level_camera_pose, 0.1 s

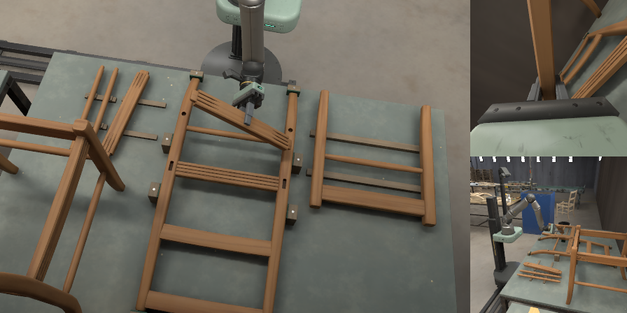R 65 1140 659, -15 0 -99, -55 83 8, 24. Camera 1386, 3 90 43, 100 -3 0
R516785415485500401445583508024

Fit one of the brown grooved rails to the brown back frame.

R520779407485500401433574510000
